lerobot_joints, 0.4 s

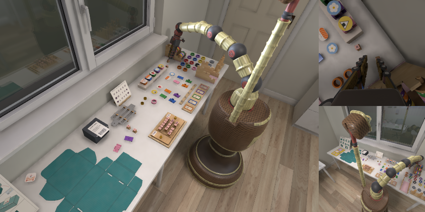R joints 8 55 18 40 15 68 -88, 843 -45 81, 3 24 -97, 96 -26 -4, 27. Torso joints 123. Base. Camera -306 1141 1085, 50 -48 -72, -64 -77 7
{"j1.pos": 8.0, "j2.pos": 55.0, "j3.pos": 17.5, "j4.pos": 39.9, "j5.pos": 15.4, "j6.pos": 68.5, "j7.pos": -88.4, "grip.pos": 21, "t1.pos": 123.0, "forward.pos": 0.0, "left.pos": 0.0, "turn_left.pos": 0.0}

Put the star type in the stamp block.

{"j1.pos": 9.1, "j2.pos": 61.4, "j3.pos": 14.4, "j4.pos": 34.0, "j5.pos": 15.8, "j6.pos": 70.6, "j7.pos": -94.0, "grip.pos": 21, "t1.pos": 123.1, "forward.pos": 0.0, "left.pos": -0.1, "turn_left.pos": 0.0}
